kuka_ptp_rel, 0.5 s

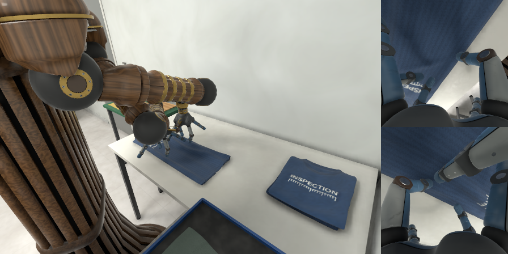R joints -22 72 -102 66 77 -72 -8, 489 345 53, 0 0 -100, -17 99 0, 84, tips 0 -52 179, 144 0 159, 0 52 179, -146 0 157. L joints -72 67 136 141 -40 -84 18, 316 268 53, -1 0 -100, 16 -99 0, 85, tips 0 52 179, 146 0 158, 0 -52 179, -146 0 158. Torso joints 442. Base. Camera 188 -692 694, 28 84 -47, 93 -35 -8

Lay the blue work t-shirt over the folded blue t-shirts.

R: PTP_REL {A1 -0.52, A2 -1.46, A3 -0.20, A4 -1.43, A5 -0.91, A6 1.01, A7 -0.45}
R: GRIP(84.6)
L: PTP_REL {A1 -0.03, A2 -0.69, A3 1.72, A4 -2.10, A5 1.56, A6 1.71, A7 0.46}
